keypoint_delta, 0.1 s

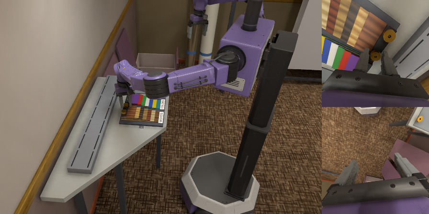R 233 678 1554, 0 100 0, -91 0 -42, 94. L -163 873 1106, 0 100 0, -96 0 -27, 33. Base. Camera 935, 1 63 78, 100 -2 0

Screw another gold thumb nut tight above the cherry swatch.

R500500500 L500500500517500472481500527 B500500500
